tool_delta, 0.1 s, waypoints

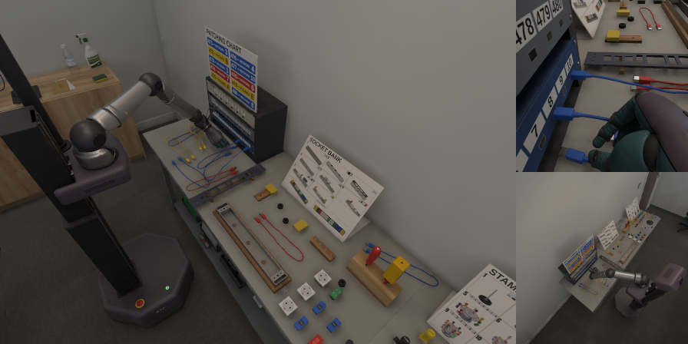R -155 1009 1257, 55 79 27, 44 0 -90, 0, tips 15 38 125, 16 56 126, 6 43 74, -10 41 66, -21 39 59. Base. Camera 1842, 2 70 71, 100 -2 0

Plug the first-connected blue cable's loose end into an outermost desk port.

R500500505500500499511t500488500i499512500m500501499r500500499l501500499 B500500500
